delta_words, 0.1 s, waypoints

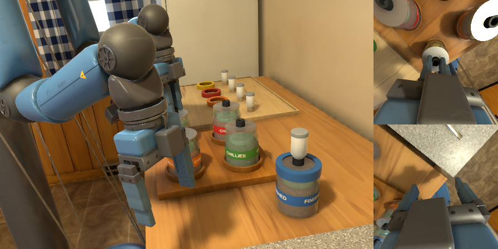R -60 285 393, 12 99 -8, -57 0 -82, 94. L -63 275 767, 11 99 -9, -64 0 -77, 21. Base. Camera 410, -4 39 92, 99 10 0

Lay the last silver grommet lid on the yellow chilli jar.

R right 1 ccw 1 L right 0 tipaway 0 open 12 B500500500
